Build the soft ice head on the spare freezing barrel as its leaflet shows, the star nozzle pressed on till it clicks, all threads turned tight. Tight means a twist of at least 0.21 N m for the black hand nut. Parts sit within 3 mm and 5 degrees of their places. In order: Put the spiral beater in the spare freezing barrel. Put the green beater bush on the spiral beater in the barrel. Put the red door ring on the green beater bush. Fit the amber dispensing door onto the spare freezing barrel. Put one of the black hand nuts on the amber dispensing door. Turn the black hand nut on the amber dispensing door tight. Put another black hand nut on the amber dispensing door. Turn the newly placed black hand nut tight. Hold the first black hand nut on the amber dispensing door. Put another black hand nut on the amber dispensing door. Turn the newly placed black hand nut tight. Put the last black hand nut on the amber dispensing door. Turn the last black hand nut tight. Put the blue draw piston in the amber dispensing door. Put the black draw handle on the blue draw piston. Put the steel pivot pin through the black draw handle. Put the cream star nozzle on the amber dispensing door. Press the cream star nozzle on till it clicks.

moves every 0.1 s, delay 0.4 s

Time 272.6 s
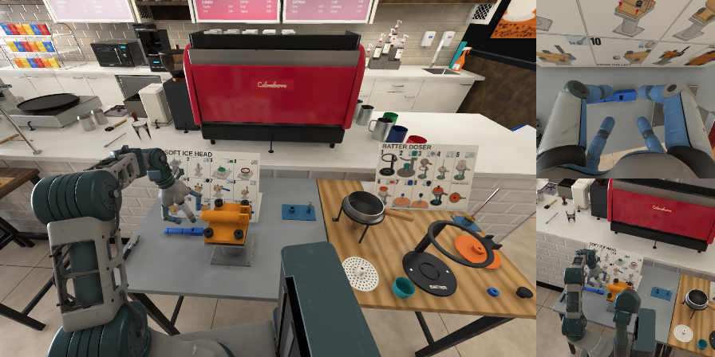C540 R422655383521598498565485425064t500459657i541500657m500542658r459500657e415567318 E402539

R508511498503500509500
R514522496506501517500
R514528494506501517500
R507529496504500513500e520504497
R502528498502500507500e510510501
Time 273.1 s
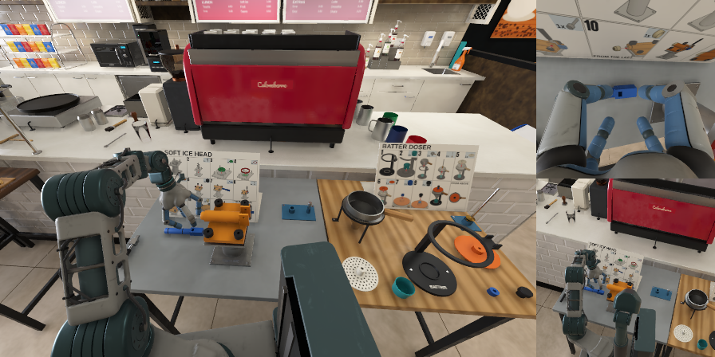C540 R422658381523597492566479428064t500459657i541500657m500542658r459500657e414569321 E402539

R502521499e504508504
R501511499
hold
hold
hold
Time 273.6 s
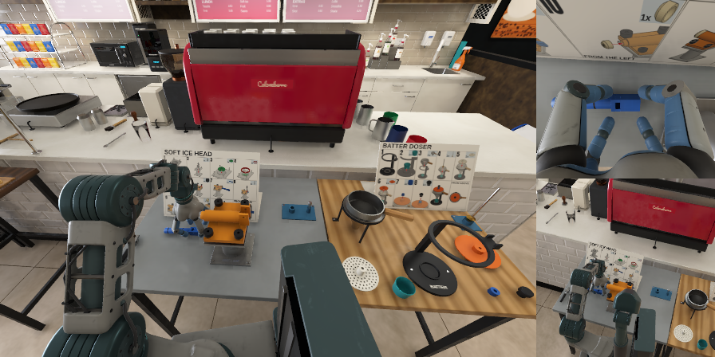C540 R427671379501600499568499426065t500458657i541500657m500542658r459500657e424570317 E402539

Rt500506500i495500500m500494500r505500500
Rt500512500i489500500m500488500r511500500
R500500500t500512500m500488500r511500500
Rt500512500i489500500m500488500r511500500
Rt500505500i490500500m500490500r511500500
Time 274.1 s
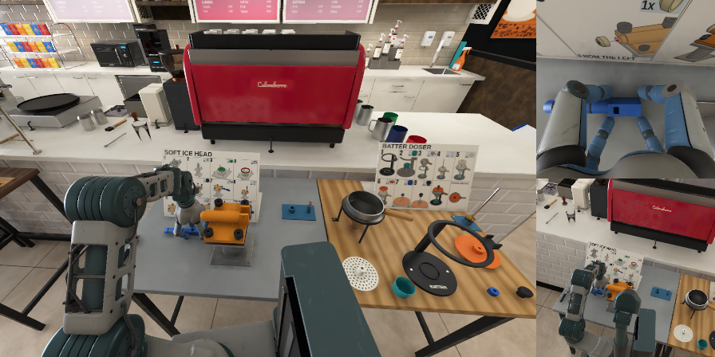C540 R427674379500600500568500426064t500459657i541500657m500542658r459500657e425570318 E402539

Ri496500500m500498500r504500500
Rt500505498i495500498m500493497r506500498
Rt500515493i481500490m500479489r520500490
Rt500523488i469500482m500466481r532500481
Rt500524487i466500480m500464479r535500479
